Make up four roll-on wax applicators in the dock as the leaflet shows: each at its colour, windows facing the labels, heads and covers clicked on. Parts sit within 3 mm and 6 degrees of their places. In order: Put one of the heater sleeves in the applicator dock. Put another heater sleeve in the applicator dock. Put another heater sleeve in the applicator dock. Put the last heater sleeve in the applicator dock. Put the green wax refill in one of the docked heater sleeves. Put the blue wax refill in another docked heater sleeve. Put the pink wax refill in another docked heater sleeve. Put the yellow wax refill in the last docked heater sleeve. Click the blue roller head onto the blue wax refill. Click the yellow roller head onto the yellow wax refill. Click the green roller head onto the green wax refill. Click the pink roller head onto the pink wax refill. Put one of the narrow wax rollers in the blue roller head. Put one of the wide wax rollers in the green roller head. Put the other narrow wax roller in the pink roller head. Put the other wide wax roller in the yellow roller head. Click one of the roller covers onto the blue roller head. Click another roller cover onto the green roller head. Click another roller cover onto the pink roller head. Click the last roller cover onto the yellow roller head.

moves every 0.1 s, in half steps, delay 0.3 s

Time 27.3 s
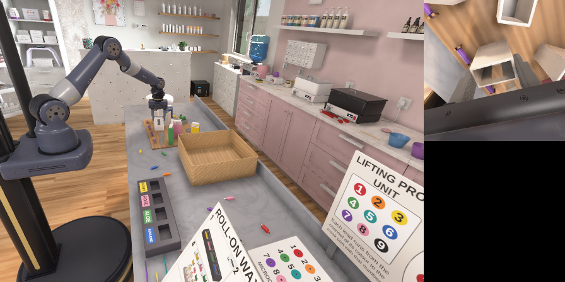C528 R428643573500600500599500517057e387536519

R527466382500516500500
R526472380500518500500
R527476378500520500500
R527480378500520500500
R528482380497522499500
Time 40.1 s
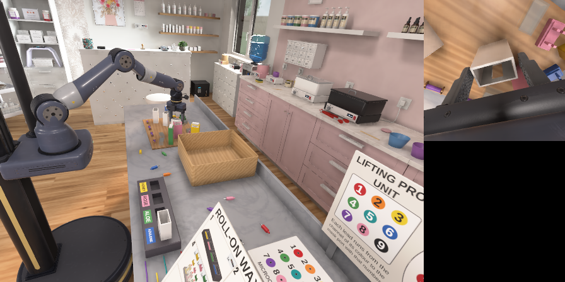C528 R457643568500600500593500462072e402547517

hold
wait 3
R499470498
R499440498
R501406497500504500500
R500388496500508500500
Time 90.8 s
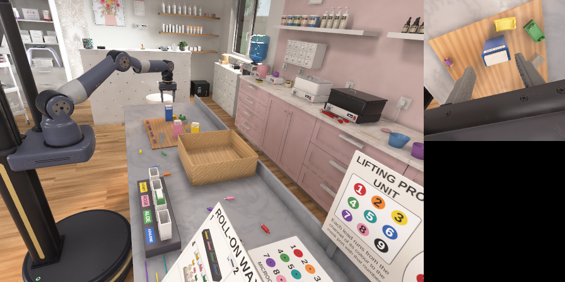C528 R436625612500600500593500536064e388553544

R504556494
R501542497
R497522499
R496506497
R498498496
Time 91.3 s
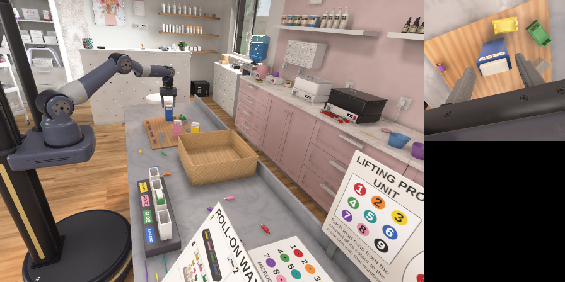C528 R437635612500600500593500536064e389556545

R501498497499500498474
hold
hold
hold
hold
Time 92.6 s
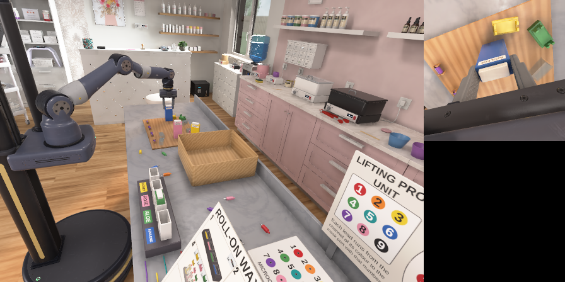C528 R437636612500600500593500536049e389557545

R514432397500518500500
R516446387500520500500
R515456381498520501500
R515466381498520501500
R518470378500522500500
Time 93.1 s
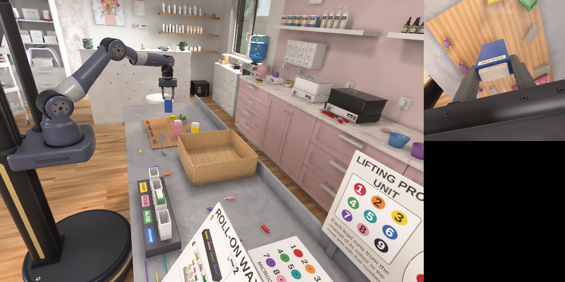C528 R440614594500600500597500524049e386536532

R517474376500524500500
R517480376498526501500
R516484379498526501500
R517486376500526500500
R518488378500526500500
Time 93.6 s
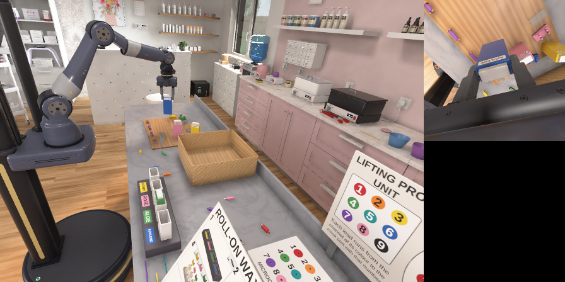C528 R445606562500600501600500503049e383520512

R518490378498528501500
R518492378498528501500
R518494378499528498500
R518496378499528498500
R516496379498528501500
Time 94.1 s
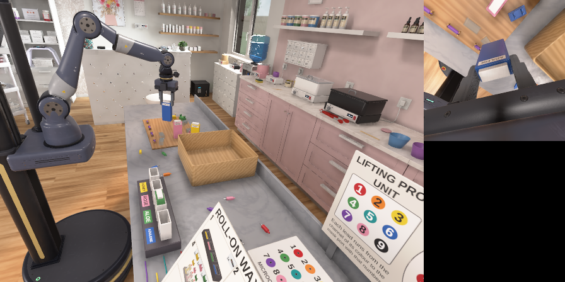C528 R450603529499600500597501478049e380512496

R516498379498528501500
R517498376500528500500
R517498376500528500500
R517498376500528500500
R518498378497528499500
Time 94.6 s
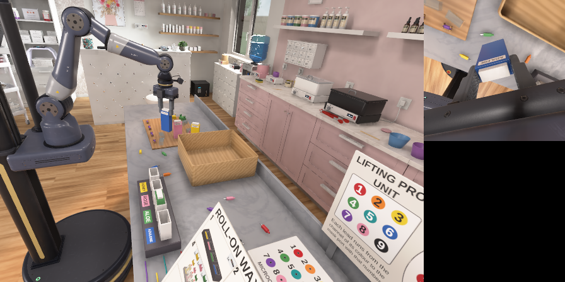C528 R455602495500600500588500452049e379510483

R518498378497528499500
R518498378500526500500
R516500379500524500500
R518500378497524499500
R517498376497524499500
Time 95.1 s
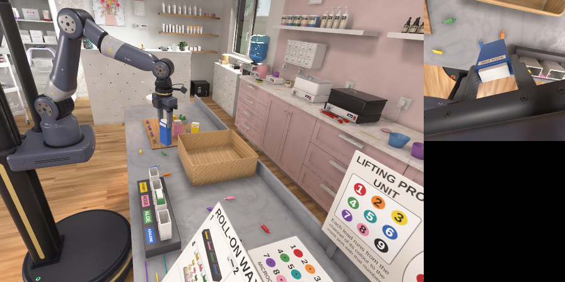C528 R460602461500600500572500431049e383512471

R516500379500522500500
R516500379500522500500
R518500378497520499500
R517498380497518499500
R515498381500516500500
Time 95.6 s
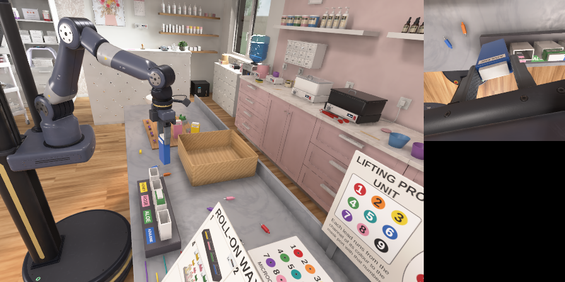C528 R466602428500600501555501416049e391520457

R514500388500514500500
R512500410499512498500
R508498438499508498500
R503496470
hold
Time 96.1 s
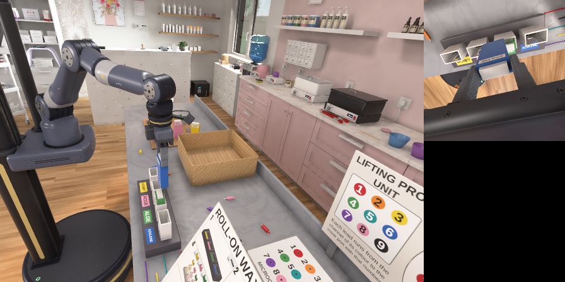C528 R471602395499600501540501408049e400536439

R499498503
hold
hold
hold
R497498504
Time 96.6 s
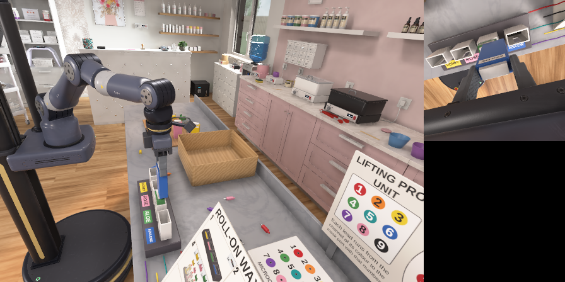C528 R472602386500600501536501407049e403543434

R496498506
hold
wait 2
B500498500
B499487500
B499473500
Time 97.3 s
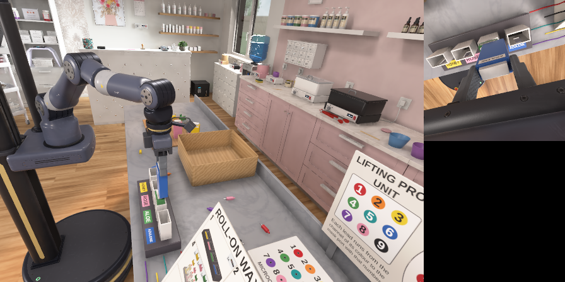C528 R472602387500600501536501407049e402542434

B498464501
B498467501
B499479500
hold
hold
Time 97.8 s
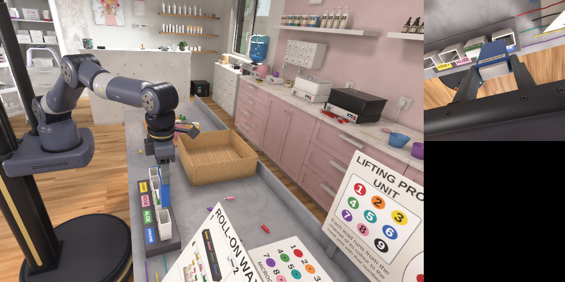C528 R476602376500600501537501407049e406542425

hold
hold
hold
hold
hold
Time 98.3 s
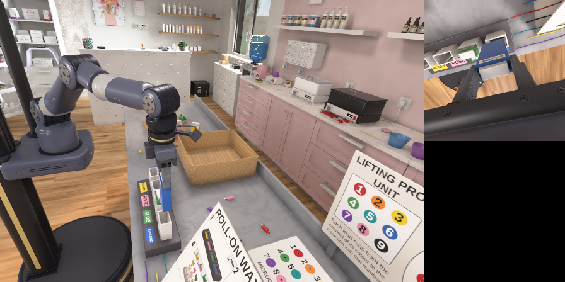C528 R477602373500600500537500407049e407542420

R495514498
R491530495499502498500
R491536495
R495530498
R498518501
hold
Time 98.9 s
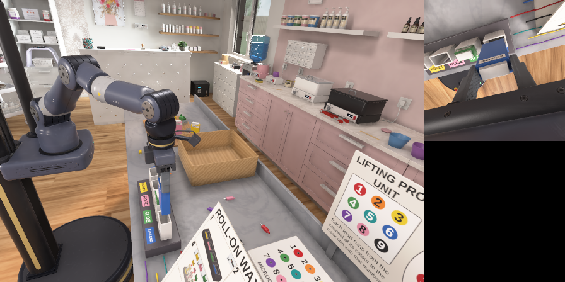C528 R476606372500600500536500407049e407542419

hold
hold
R496500502
R496504502497500499500
R496506502
R498506501
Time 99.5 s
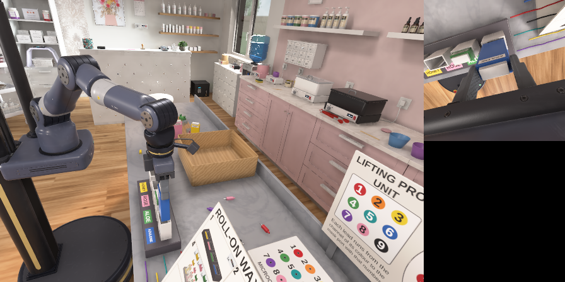C528 R476610371501600500536500407049e407542419

R498508501
R498510501
R498510501
R498508501
R498504501
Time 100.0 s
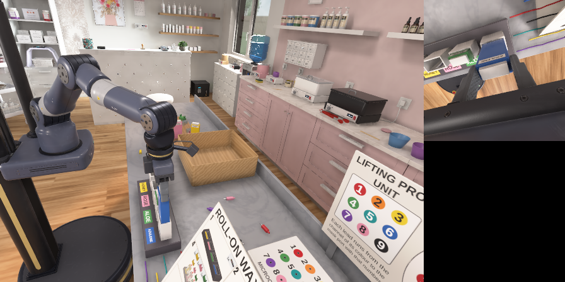C528 R476613371501600499536499407049e407542419

hold
hold
R497502504
R497526504
R498552501
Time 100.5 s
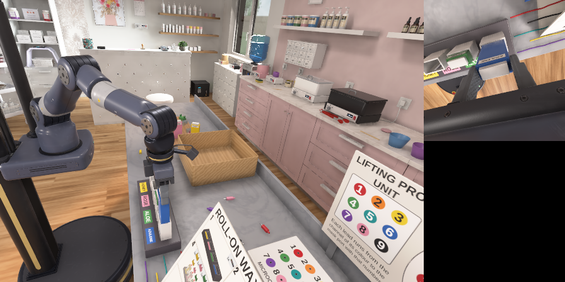C528 R476615371501600499536499407049e407542419

R498570501
R498572501
R498558501
R496540502500500500511
R496516502
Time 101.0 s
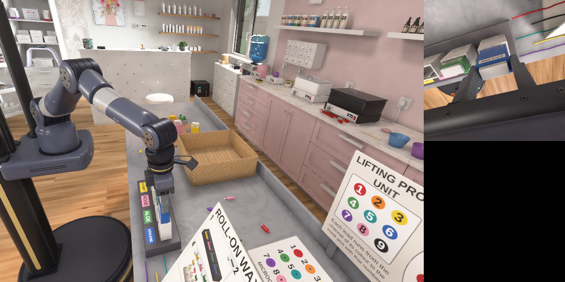C528 R476625371501600499536499407049e408545418

hold
hold
hold
hold
R498472501
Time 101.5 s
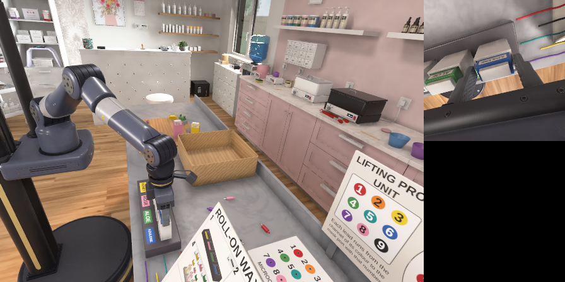C528 R476635371501600499536499407060e410548417

R500442504
R499412516500494500500
R497400535500486500504
R493414568500480500500
R490440598500478500500
R490464616500476500500
